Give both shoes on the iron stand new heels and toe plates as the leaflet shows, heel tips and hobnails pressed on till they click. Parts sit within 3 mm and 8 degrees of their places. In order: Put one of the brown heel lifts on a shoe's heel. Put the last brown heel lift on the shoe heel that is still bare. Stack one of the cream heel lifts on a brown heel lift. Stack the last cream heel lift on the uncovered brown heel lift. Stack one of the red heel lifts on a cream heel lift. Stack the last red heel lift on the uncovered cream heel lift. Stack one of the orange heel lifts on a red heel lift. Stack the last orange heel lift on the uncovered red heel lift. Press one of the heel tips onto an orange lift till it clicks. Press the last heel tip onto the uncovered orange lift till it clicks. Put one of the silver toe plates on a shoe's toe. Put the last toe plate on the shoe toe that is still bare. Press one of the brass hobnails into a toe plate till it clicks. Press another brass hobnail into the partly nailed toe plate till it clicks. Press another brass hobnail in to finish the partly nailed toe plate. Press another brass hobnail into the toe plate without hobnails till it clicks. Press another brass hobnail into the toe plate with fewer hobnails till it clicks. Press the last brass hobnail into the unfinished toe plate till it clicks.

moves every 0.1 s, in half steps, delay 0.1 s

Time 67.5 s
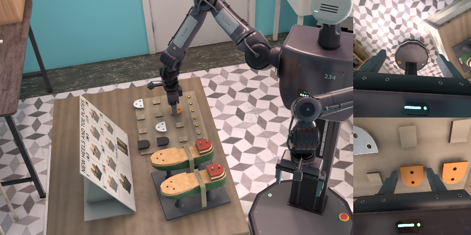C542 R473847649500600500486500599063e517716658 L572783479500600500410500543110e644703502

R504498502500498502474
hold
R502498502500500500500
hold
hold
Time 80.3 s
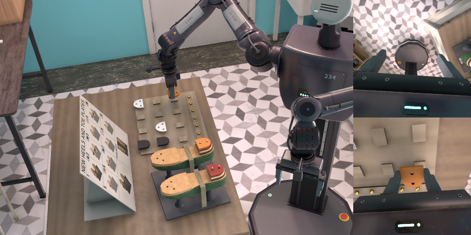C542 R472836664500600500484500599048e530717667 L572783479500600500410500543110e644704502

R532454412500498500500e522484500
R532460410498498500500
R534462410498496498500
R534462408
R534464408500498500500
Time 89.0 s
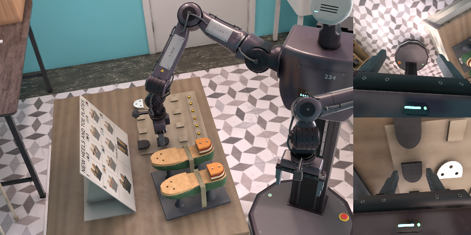C542 R460844602500600500485500599059e500724642 L572783479500600500410500543110e644703502

R504514500
R502506502
hold
hold
R502498500500500500475
hold
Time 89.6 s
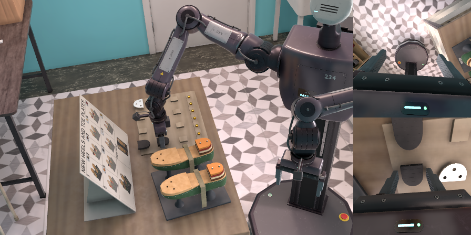C542 R460847602500600500485500599059e499726641 L572783479500600500410500543110e644703502

hold
hold
hold
hold
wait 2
R504488502
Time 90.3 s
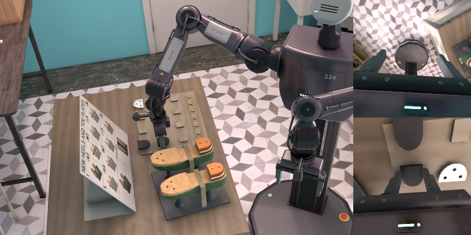C542 R459847601500600500485500599046e499726641 L572783479500600500410500543110e644703502

R504474500
R510454497
R521438493500498502500
R535426486500496500500
R550420479500494500500
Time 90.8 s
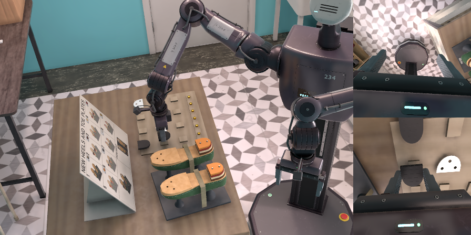C542 R462837600500600500484500599046e502720643 L572783479500600500410500543110e645703502

R558422474500494500500
R564426472500494498500
R568430471500494498500
R570434469500494500500
R573440465500494500500
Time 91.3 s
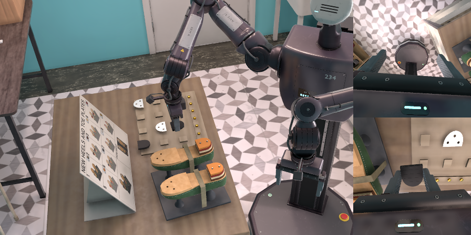C542 R479816592499600500478500598046e513708647 L572783479500600500410500543110e644703502

R577450461500494498500
R573466457
R563482458498496498500
R546496469
R527502482500498500500
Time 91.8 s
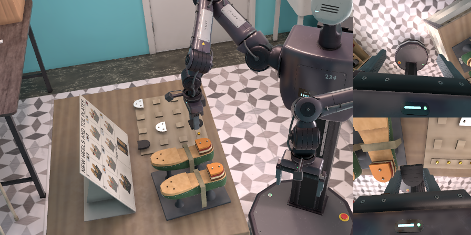C542 R497807581500600500473500596046e516706648 L572783479500600500410500543110e644703502

R515502491
hold
hold
hold
R505498488
R506500472
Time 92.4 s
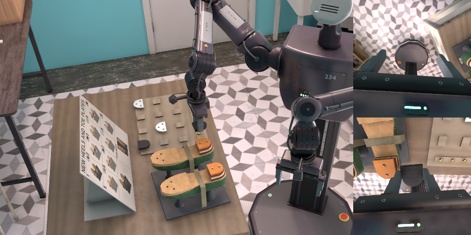C542 R499807579500600500473500596046e514708647 L572783479500600500410500543110e644703502

R507502454
R510502441
R512504445
R511506459
R508508476498502500500
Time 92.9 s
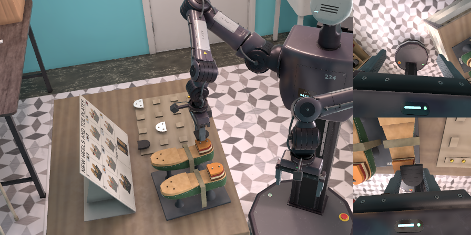C542 R501808567500600501473499596046e504712636 L572783479500600500410500543110e644703502

R507510488
R502510496
R502510500
R502506500
hold
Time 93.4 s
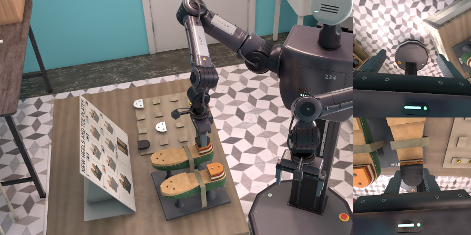C542 R502811563500600500474500597046e501714632 L572783479500600500410500543110e644703502

hold
R502506502
R502514502
R502520502
R502526502
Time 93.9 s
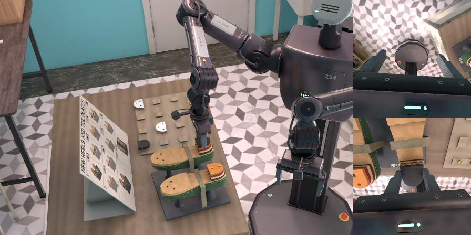C542 R502812563500600500474500597046e500714632 L573783480500600500410500543110e644703502

hold
hold
R502524502
hold
hold
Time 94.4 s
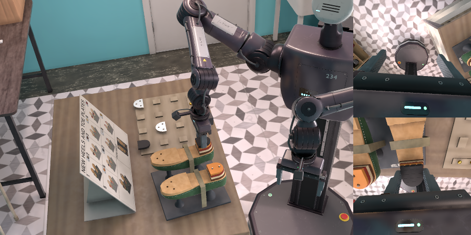C542 R502812563499600500474500597046e500714631 L573783480500600500410500543110e644704502

R502516502
R502508502
R502500502
R502494500
R502492500
hold
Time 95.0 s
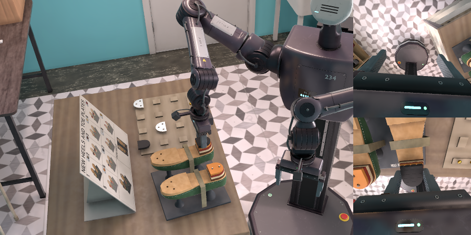C542 R502812563500600500474500597046e500714632 L572783479500600500410500543110e644704502

hold
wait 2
R502494500
R502496500500500500510
hold
hold
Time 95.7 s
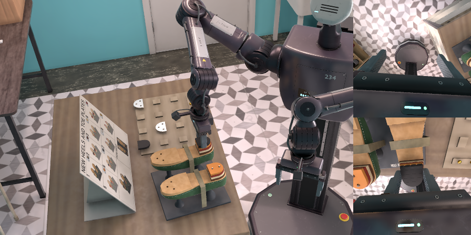C542 R502812563500600500474500597046e500714632 L572783479500600500410500543110e644703502

hold
hold
hold
R504500504
hold
hold
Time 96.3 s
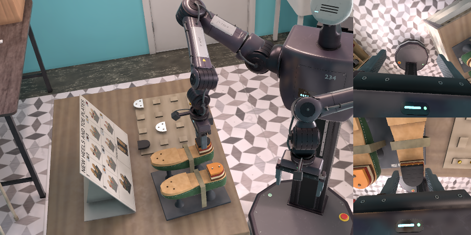C542 R501812563500600500474500597056e500714632 L572783479500600500410500543110e644703502

hold
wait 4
R504488502
R500474506500500500503
R485458517
R468452532500502500500e530478532
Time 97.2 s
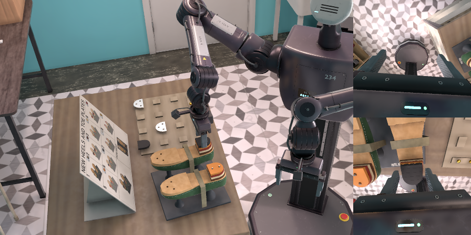C542 R501810563500600500474500597056e501713633 L572783479500600500410500543110e644703502

R447464544500504500500e532480536
R430484555500504500500e528486530
R422506557500504500500
R420522555500504502500
R422536551502504502500
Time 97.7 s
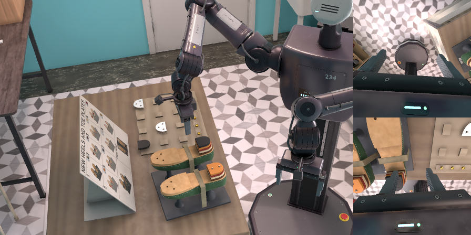C542 R485803575501600499477501597059e509709642 L572783480500600500410500543110e644703502

R427544547502504502500
R431552543500504500500
R431556541500504500500
R433560539500504502500
R435562536500504502500
